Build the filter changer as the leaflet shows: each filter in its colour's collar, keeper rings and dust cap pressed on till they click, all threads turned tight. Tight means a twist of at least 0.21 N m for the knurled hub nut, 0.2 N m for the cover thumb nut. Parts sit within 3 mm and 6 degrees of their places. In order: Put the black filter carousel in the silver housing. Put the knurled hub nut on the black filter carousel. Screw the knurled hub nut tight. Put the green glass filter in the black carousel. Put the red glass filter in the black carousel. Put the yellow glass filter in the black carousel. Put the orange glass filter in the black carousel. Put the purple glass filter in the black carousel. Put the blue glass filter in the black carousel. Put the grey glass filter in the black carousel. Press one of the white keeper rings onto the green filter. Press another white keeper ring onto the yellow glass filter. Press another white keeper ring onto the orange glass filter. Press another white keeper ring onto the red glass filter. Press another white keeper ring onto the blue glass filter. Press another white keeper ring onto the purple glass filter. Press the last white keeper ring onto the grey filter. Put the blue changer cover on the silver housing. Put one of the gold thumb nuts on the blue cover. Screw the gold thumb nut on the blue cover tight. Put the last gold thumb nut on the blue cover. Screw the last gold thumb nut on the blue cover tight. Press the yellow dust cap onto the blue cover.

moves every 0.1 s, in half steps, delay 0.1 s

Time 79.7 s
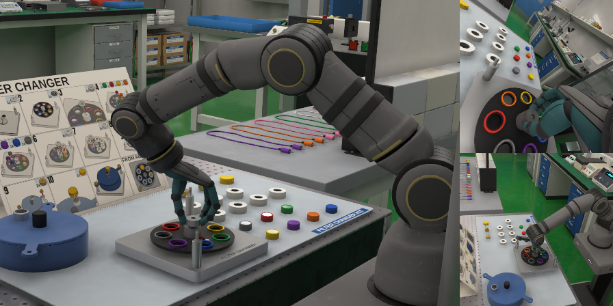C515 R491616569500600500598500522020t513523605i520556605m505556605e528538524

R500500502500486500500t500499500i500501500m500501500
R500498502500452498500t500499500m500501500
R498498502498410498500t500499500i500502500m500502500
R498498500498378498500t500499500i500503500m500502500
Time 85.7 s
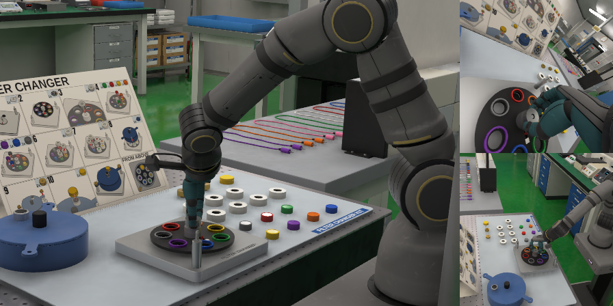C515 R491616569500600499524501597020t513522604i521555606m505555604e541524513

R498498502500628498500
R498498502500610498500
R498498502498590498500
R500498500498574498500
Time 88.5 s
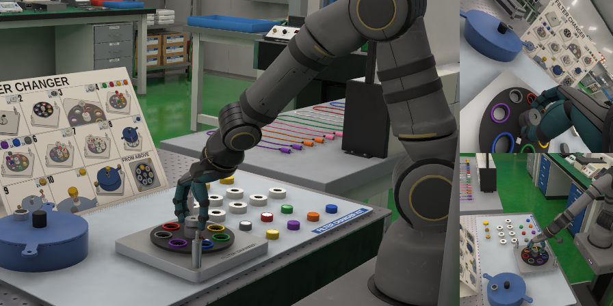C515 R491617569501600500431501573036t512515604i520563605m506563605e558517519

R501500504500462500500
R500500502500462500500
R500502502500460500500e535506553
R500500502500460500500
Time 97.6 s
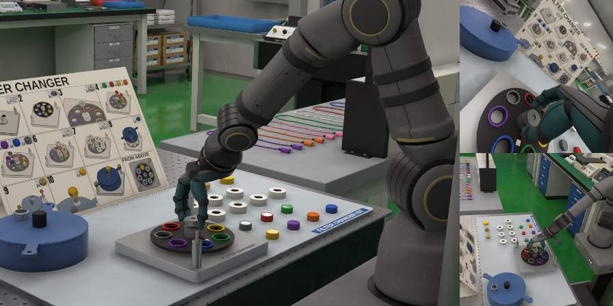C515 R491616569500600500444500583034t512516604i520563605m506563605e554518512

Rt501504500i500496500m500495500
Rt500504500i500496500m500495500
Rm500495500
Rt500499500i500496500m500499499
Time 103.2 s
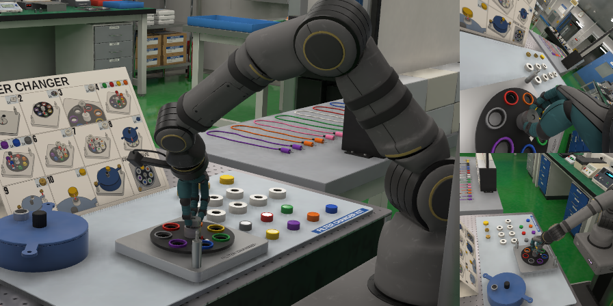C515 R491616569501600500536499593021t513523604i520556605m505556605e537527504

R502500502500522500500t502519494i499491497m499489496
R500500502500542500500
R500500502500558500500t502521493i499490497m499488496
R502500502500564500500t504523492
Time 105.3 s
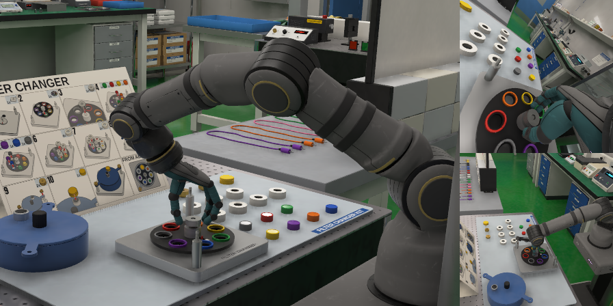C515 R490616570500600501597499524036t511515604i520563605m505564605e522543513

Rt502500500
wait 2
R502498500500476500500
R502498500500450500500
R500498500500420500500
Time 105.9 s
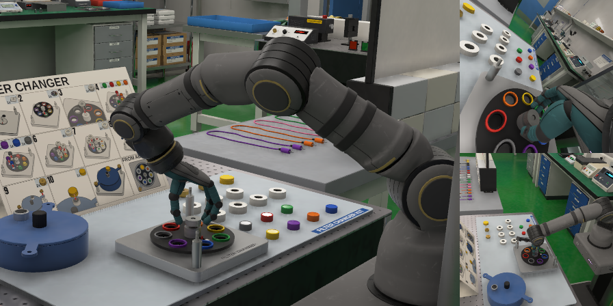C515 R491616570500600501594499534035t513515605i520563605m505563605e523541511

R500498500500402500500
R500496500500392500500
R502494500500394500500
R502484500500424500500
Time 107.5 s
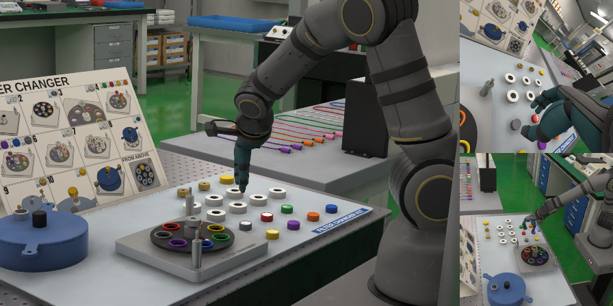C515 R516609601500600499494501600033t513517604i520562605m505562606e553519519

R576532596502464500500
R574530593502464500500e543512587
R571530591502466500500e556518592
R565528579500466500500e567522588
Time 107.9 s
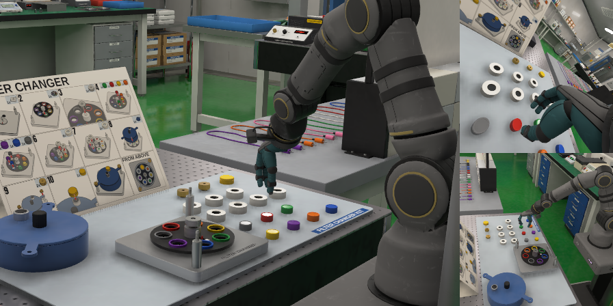C515 R529615617500600499474501596033t513517604i520562605m505562606e559521533

R555526567500464500500
R541522550500466500500
R529518538500470502500
R518512524500480502500
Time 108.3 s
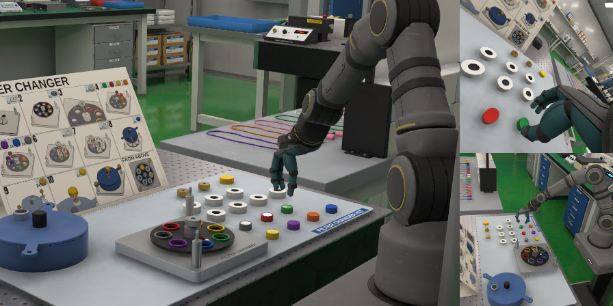C515 R537619627501600499455501590033t513517604i520562605m505562606e571525545

hold
hold
R500500500500498500500
hold
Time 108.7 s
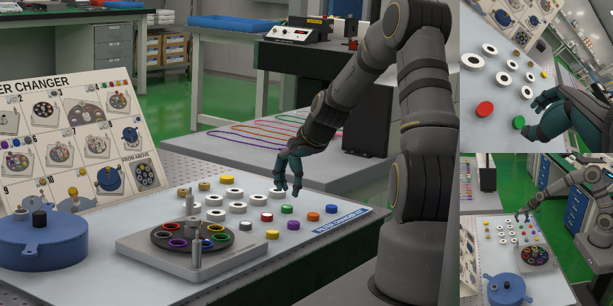C515 R538620628500600499451501587033t513517604i520562605m505562606e575526548

R500500500
hold
hold
hold
R498500500
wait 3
R498518500
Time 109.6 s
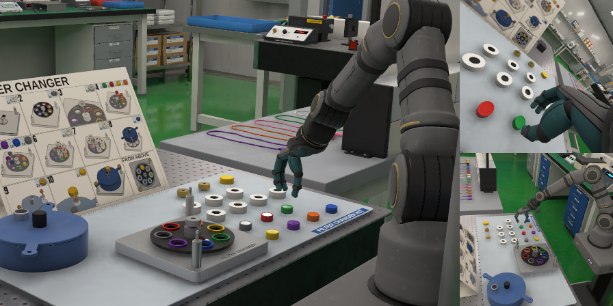C515 R538620628500600499451501587033t513517604i520562605m505562606e575526548

R498534500502500500500
R498546500
R500542500t500502500i500498500m500496499
R500532500t500504500i500496500m500494499
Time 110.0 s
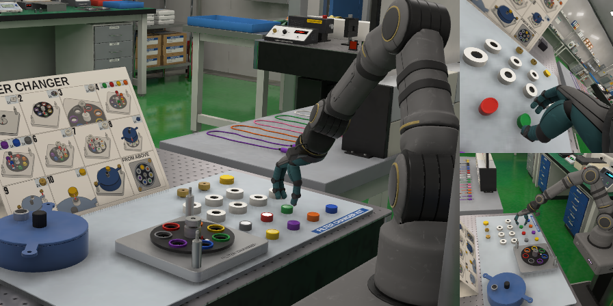C515 R538626628500600500451500587032t513517604i520562605m505561605e575529551

R500522500t500504500
Rt500504500i500496500m500496500
Rt500504500i500496500m500496500
Ri500496500m500496500
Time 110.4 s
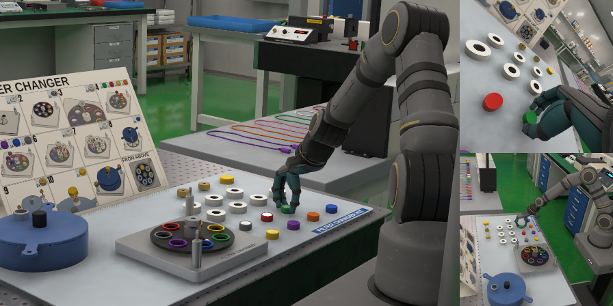C515 R538629628500600500451500587023t513521604i520557605m505556605e576530552

Rt500499500i500496500m500501500
Ri500496500m500501500
Rt500501500i499500500m500499500
Rt500507499i499500500m500497500
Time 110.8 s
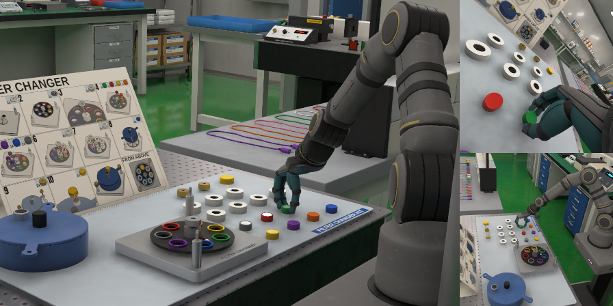C515 R538629628500600500451500587022t513520604i520554605m505556605e576530552

R500498500t501509498m500496499
R500490500t500506499i500499500m500497499
R498480498500498500500t500506499i500497499
R494470491500486500500t500506499i500496499m500496499
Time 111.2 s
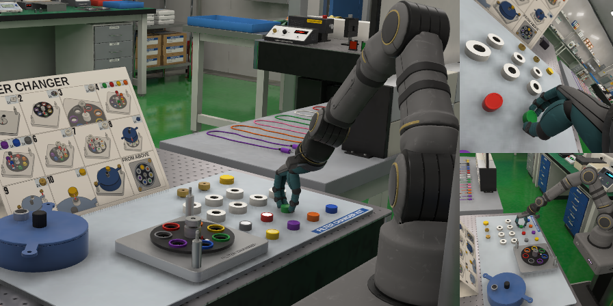C515 R538628628500600500451500587020t513522604i520555605m505555605e576529552

R488464479500470500500
R478462463500458500500t500508498m500495498
R471464448500454500500
R463466436498454500500t500509498i499496499
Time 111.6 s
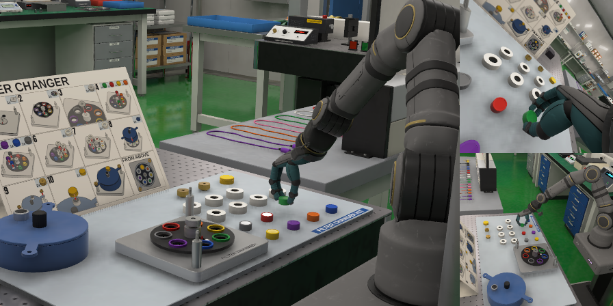C515 R534621623500600500434500575019t513523604i520554605m505554605e582527549

R462470432498454500500t501510498i499495499m500495498
R460474429498452500500t501511498m500494498
R460474429500452500500
R458474429500452500500
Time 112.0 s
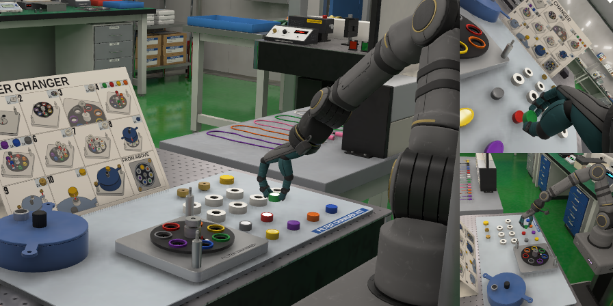C515 R528617611500600500416500554019t513523605i520554605m506554605e587525545

R458474429498454500500t500511497
R458474431498454500500
R460476429498454500500
R460474431498454500500
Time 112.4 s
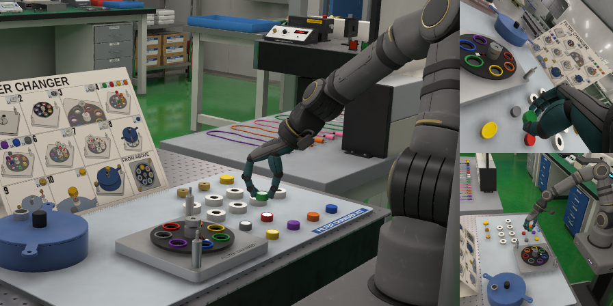C515 R521612599501600500404500530019t513523605i520554605m506554605e589524542

R460474429498454500500
R460474429498452500500
R460474429498452502500
R460474431498454502500
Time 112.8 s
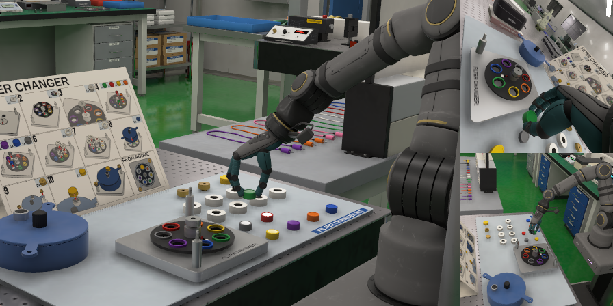C515 R514607586501600500400501502019t513523605i520554605m506554605e589523540

R460476431498454500500
R460480429500454500500
R460488429500454500500
R463510436500454500500
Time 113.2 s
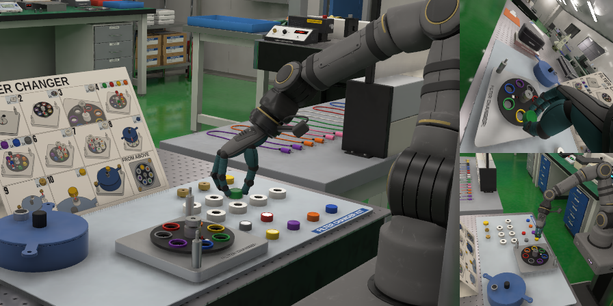C515 R507604574500600501403501475019t513523605i520554605m506554605e588523541

R469536447498454500500
R478556465498452500500
R488562479498454500500
R494556491500454500500
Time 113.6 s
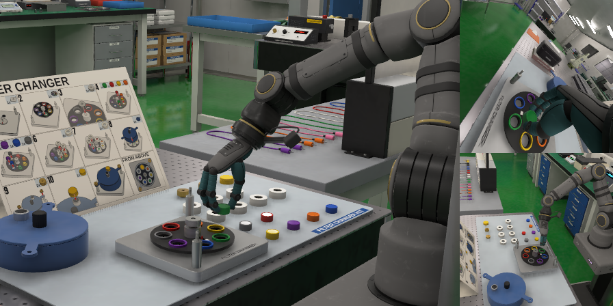C515 R503611567501600500414500449019t513523605i520554605m506554605e585529550

R499546496500458500500
R498532498500464500500
R500522500500474500500
R500512500500484500500
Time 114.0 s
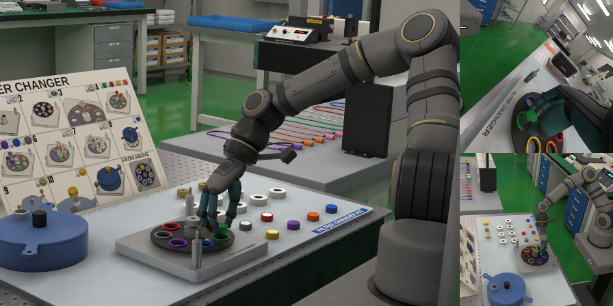C515 R503618566501600500427500431019t513523605i520554605m506554605e582535557

hold
hold
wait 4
R498502502
R498506502
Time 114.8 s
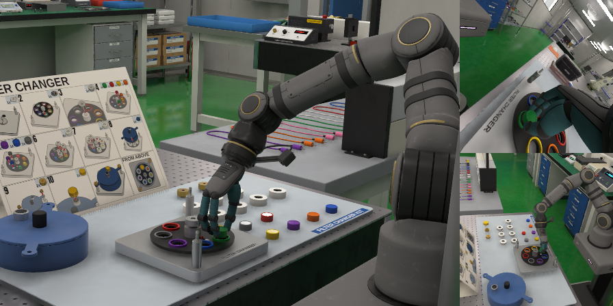C515 R503619566500600500429500429019t513523605i520554605m506554605e582536558

R500508502
R500508500
R500510500
hold
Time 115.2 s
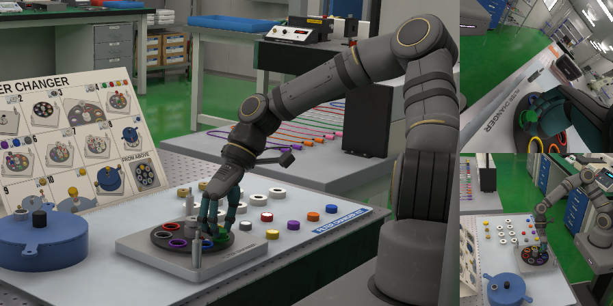C515 R503620566500600500429500429018t513522605i520554605m506554605e582536559

hold
hold
R500506502500494500500t501509498i500497499m499497499
R500506502500490500500t500503500i500499500m500499500
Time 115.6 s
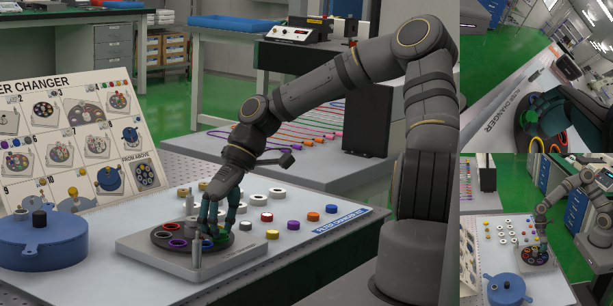C515 R503620566500600500430500429019t513522605i520553605m505553605e582537559

R500504502500490500500t500499500i500501500m500501500
Ri500501500
R500498500t499498500i500502500m500503501
R500492502t499498500i500502500m500504501
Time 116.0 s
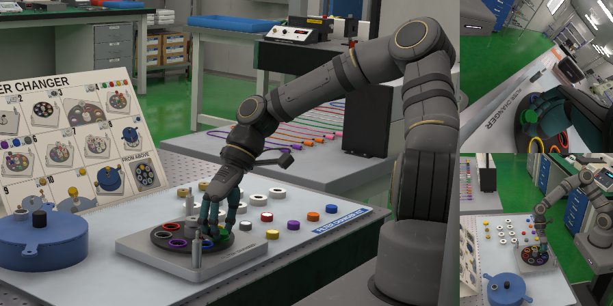C515 R503621566500600500433500426022t513520605i521555605m505554604e581538560

R501478504t499494500i499507500m500508501
R504468511t500496500m500507500
R515468529500512500500
R527478554500524500500m500502500
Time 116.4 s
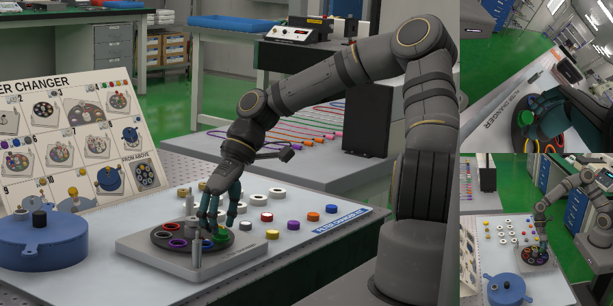C515 R503616568500600500432500427033t513516605i520562605m505562605e582536558

R541488585500536500500
R553496610500538500500t500500499
R560504623500540500500
R564508628500538500500
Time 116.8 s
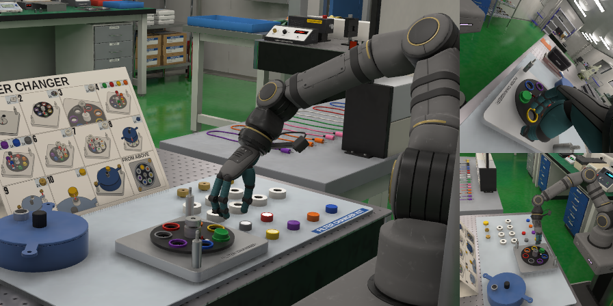C515 R511615584500600500418500443033t513516604i520562605m505562605e587537558

R564512628500538500500
R562512626500538500500
R553514610502540500500
R543512587502538498500
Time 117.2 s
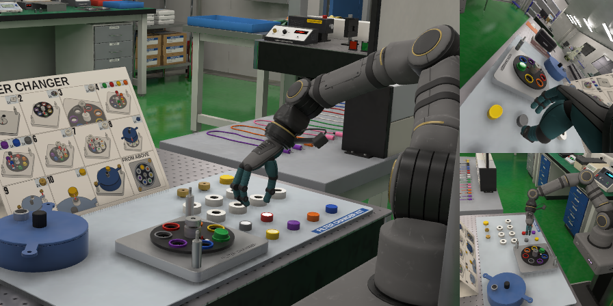C515 R522617606500600499407499463034t513516604i520562605m505562605e590542561

R529512560502534498500
R519512542502528500500
R510508522
R504504511500508500500
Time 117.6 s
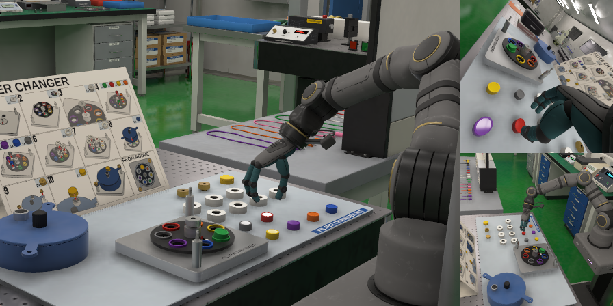C515 R526619614500600500402500480034t513516604i520562605m505562605e591543562

hold
hold
hold
R498518500
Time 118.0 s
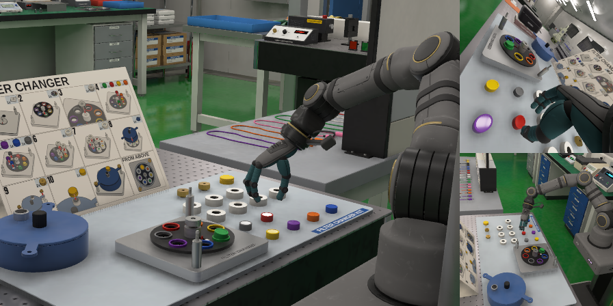C515 R526619615500600500402500480034t513516604i520562605m505562605e591543562

R498536500
R498546500
R498542500t500502500i500497500m500498500
R500532500t500504500i500495500m500495500
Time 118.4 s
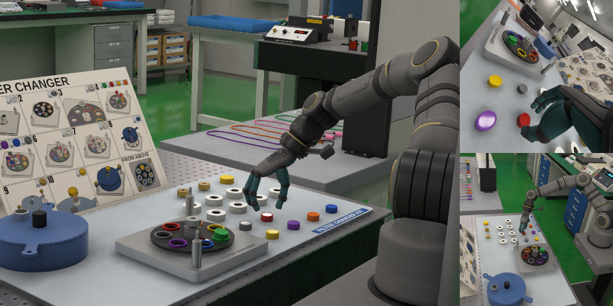C515 R526626615500600500402500480033t513516604i520562605m505562605e591546564

R500522500
R500512500t500504500i500495500m500495500
Rt500503500i500495500m500495500
Rt500503500i500495500m500495500
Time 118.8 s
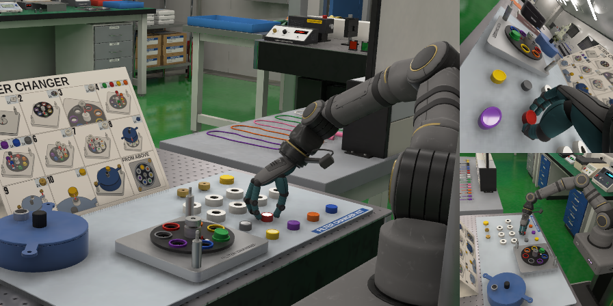C515 R526629615500600500402500480023t513520604i520556605m505556605e591548565

R500500500t500503500i500495500m500495500
Rt500498500i500500499m500497500
Rt500503499i500498499m500499499
Rt501508498i500496498m500498498
R500496500t501512498i499495499m500497498
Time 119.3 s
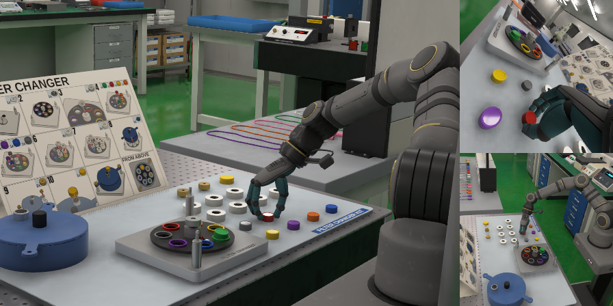C515 R526629615500600500402500480020t513521604i520554605m505553605e591548565

R498484500t501509498
R498470498
R493452495502508500500
R484440487500514500500t500508498
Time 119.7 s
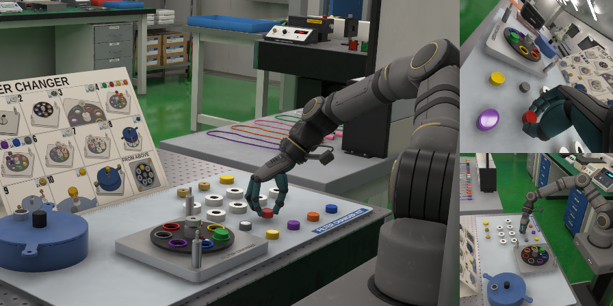C515 R526625614500600500402500481019t513522604i520554605m505553605e591545563

R464428473500520500500i500495499
R443424455500522500500t500509498i500494499m500496499
R424432439500522500500
R413442431500522500500
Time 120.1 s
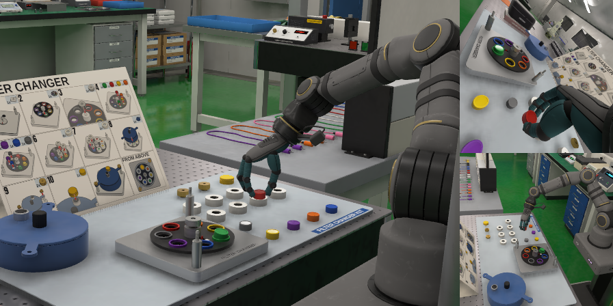C515 R518612608500600501400500493019t513522604i520553606m506553605e589535556

R408456428500520500500i499495498
R406466425500522500500
R405474423500522502500
R403484423500522502500
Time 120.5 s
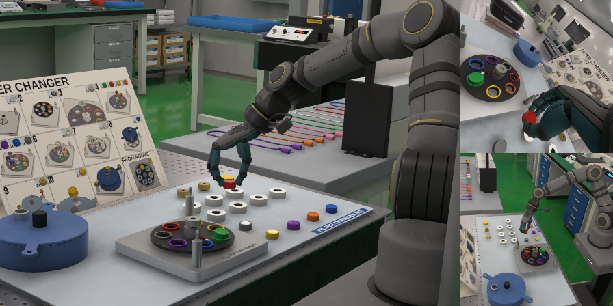C515 R502606595501600501400501506019t512522604i520553605m506553605e580526548

R403496423500520502500
R406512427500520500500
R416534436500522500500
R432550449500522500500t502509498
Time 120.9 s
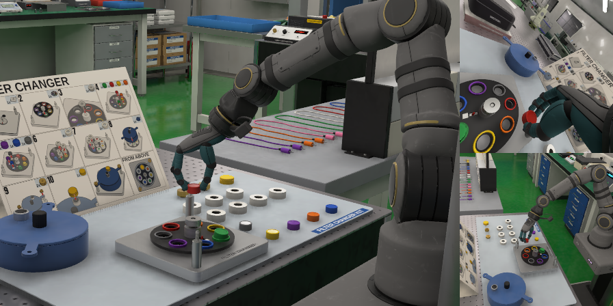C515 R486607583501600500402501519019t512522604i520553605m506553605e570523543

R456558465502522502500
R475552481502520502500
R491542492502516502500
R496532497500512500500
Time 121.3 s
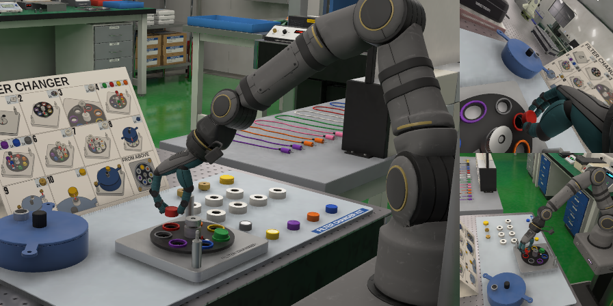C515 R480616578500600501405500530019t513522604i520553605m506553605e562524542

R500520500
hold
hold
hold
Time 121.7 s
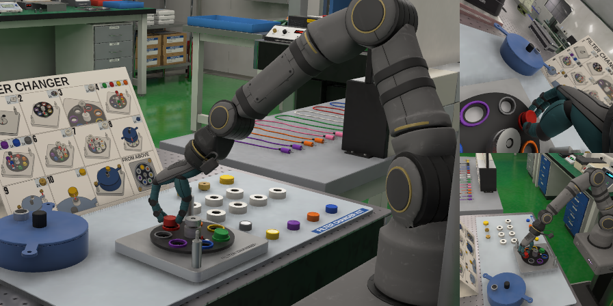C515 R480619578500600501406500533019t513522604i520553605m506553605e560524541

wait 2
R502500502
R504502503
R504506503
R502508502
R500510502
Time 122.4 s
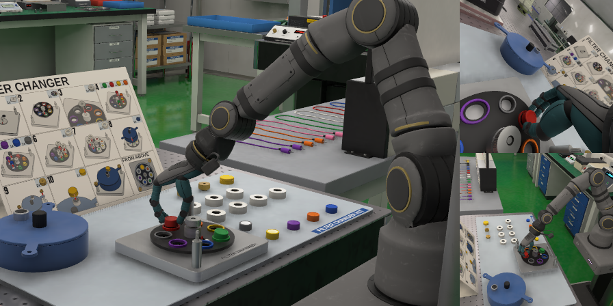C515 R480620578500600500406500533019t513522604i520553605m506553605e560525542

R500508502
hold
hold
R500504500500496500500t500507499i499496499m500497499
R500502500500490500500t500503500i500499500m500499500
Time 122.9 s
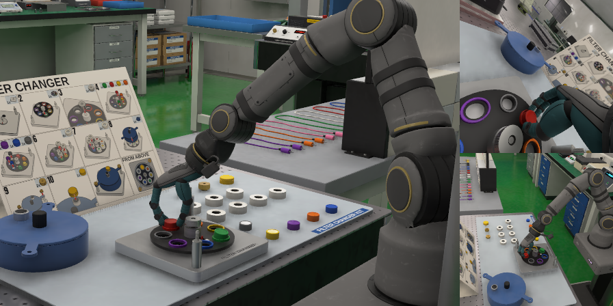C515 R480621578500600501406500533019t514522604i520553605m506553605e560525543

Rt500499500i500501500m500501500
Ri500502500m500502500
R500496500t500499500i500502500m500503501
R500490500t500498500i500503500m500504501
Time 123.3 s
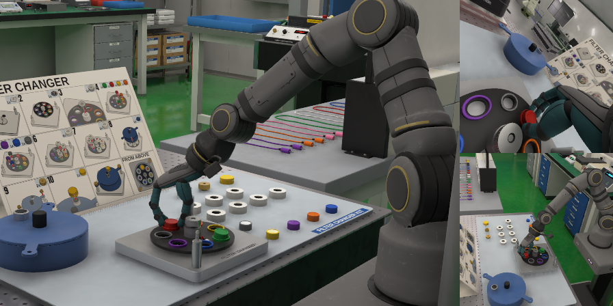C515 R480621578500600501404500529022t514520604i520555605m506553604e561526544

R500478502t500495500i500507500m500508501
R502464502t500496500m500507500
R504448503500498500500t499499500
R512434502500496500500t499500500
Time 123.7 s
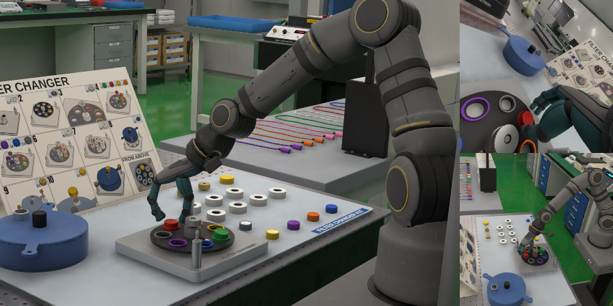C515 R480617578500600501404500529032t513516604i520561605m506561605e563524542

R537426509500494500500
R566430518500494500500
R597464526498494500500
R612502531498494500500
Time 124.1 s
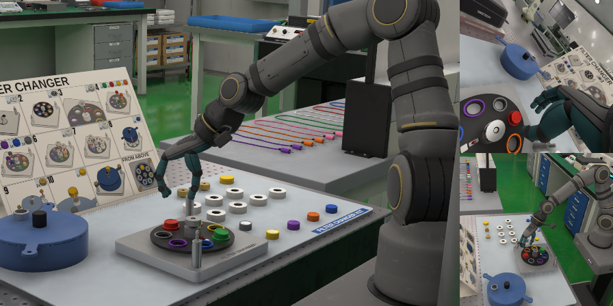C515 R487605580500600501403500526033t513516604i520562605m506562605e572520536

R622534533498492498500e574504508
R622546533e576510516
R622548533498494498500e578516521
R618548530498494500500e574520518
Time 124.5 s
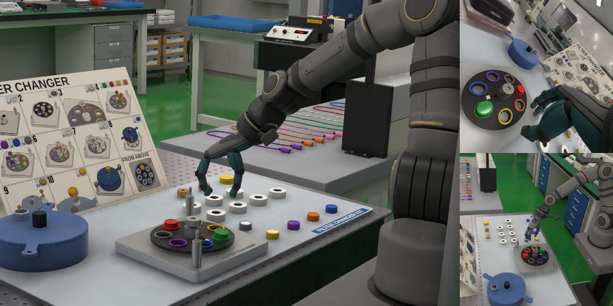C515 R507609585500600501403500522033t513516604i520562605m506562605e584521538

R603544527498494500500
R581538521500494500500
R554530516500494500500
R537524509
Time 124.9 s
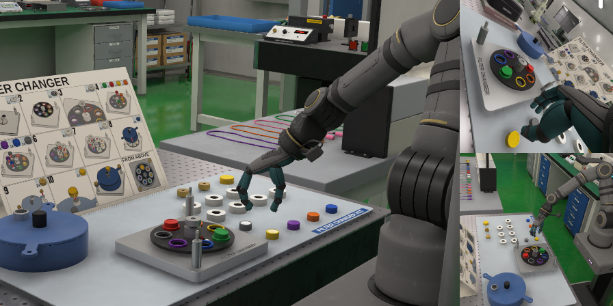C515 R524617590500600501402500519033t513516604i520562605m506562605e594525541

R519516506
hold
hold
hold
